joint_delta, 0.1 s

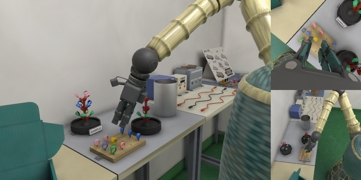R joints 150 28 43 131 105 41 60, 584 -36 949, 35 16 -92, 42 -91 0, 28. Torso joints 473. Camera 41 515 1261, 63 -73 -26, -76 -65 -2

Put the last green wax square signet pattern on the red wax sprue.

R537414478515431475751500
